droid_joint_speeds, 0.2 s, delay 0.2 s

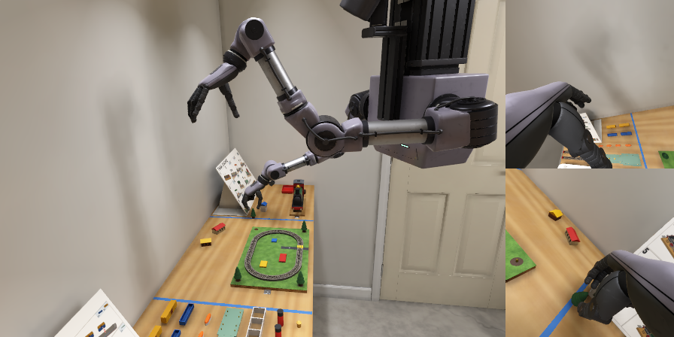R joints -12 50 80 51 -35 1, 403 -617 923, 0 0 -100, 99 -16 0, 34, tips 15 22 124, 23 71 125, 5 71 126, -11 40 66, -27 38 59. L joints 80 -22 71 162 115 -172, 623 -33 1484, 0 0 -100, -100 0 0, 96, tips 15 12 123, 26 -105 124, 5 -106 125, -16 -106 122, -40 -102 103. Torso joints 790. Base. Camera 721 843 1606, -21 -93 -30, -97 23 -5

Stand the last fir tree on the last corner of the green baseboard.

[0.12, -0.12, -0.20, 0.03, 0.03, -0.21, 0.64, 0.000, 0.000, 0.000, 0.000, 0.000, 0.000, 0.000, 0.000, 0.000, 0.000, 0.000, 0.000, 0.000, 0.000, 0.000, 0.00, 0.00, 0.00, 0.00, 0.00, 0.00, 0.00, 0.000, 0.000, 0.000, 0.000, 0.000, 0.000, 0.000, 0.000, 0.000, 0.000, 0.000, 0.000, 0.000, 0.000, 0.000, 0.000, 0.000, 0.000, 0.00]
